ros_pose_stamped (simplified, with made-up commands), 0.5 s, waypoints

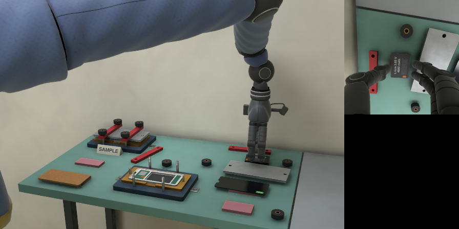R 963 -116 840, 0 0 -100, -84 -54 0, 52, tips 0 -38 177, 15 37 178, -15 36 178. Base. Camera -56 -875 1376, 62 72 -31, 75 -66 -2
pose: {position: {x: 0.9631, y: -0.1156, z: 0.8399}, orientation: {x: 0.878, y: -0.479, z: -0.001, w: 0.000}}
gripper: {position: 0.0517}
thumb: {thumb_x: 0.0000, thumb_y: -0.0377, thumb_z: 0.1766}
index: {index_x: 0.0152, index_y: 0.0365, index_z: 0.1784}
middle: {middle_x: -0.0152, middle_y: 0.0364, middle_z: 0.1782}
base: {forward: 0.0000, left: 0.0000, turn_left: 0.000}

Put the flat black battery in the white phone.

pose: {position: {x: 0.9642, y: -0.1151, z: 0.8313}, orientation: {x: 0.878, y: -0.479, z: -0.001, w: 0.000}}
gripper: {position: 0.0311}
thumb: {thumb_x: 0.0000, thumb_y: -0.0275, thumb_z: 0.1766}
index: {index_x: 0.0152, index_y: 0.0244, index_z: 0.1783}
middle: {middle_x: -0.0152, middle_y: 0.0262, middle_z: 0.1781}
